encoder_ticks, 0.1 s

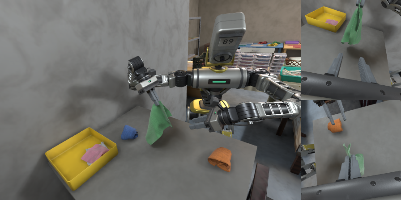R joints 71 79 -34 107 117 -99 -28, 376 -317 303, 23 48 -85, 90 -43 0, 2. L joints 86 14 -79 79 129 -57 -53, 428 -147 231, -26 -82 -50, -95 30 0, 40. Torso joints 336. Base. Camera 982 -187 637, -86 -23 -45, -22 97 -8
2859,2945,1664,3268,3376,918,1734,2,3027,2204,1146,2952,3515,1404,1439,40,336,0,0,2048

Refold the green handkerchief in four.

2854,2968,1673,3307,3400,932,1756,4,3030,2183,1156,2925,3525,1376,1423,40,336,0,0,2048
